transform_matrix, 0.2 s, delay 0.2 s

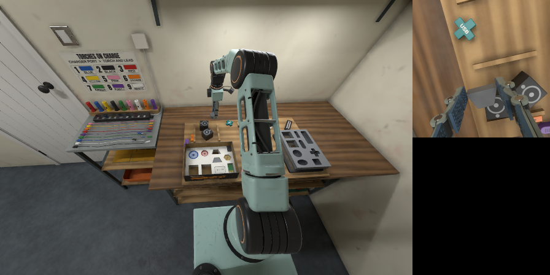R 664 26 139, 1 0 -100, -100 -3 -1, 50. Base. Camera -4 130 724, 62 -4 -78, -7 -100 0
matrix: 0.028 -1.000 0.011 0.664 -1.000 -0.028 -0.003 0.026 0.003 -0.011 -1.000 0.139; gripper: 0.050
base: 0.000 0.000 0.000

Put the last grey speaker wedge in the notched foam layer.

matrix: -0.255 -0.967 -0.001 0.620 -0.967 0.255 -0.003 0.029 0.003 0.000 -1.000 0.155; gripper: 0.044
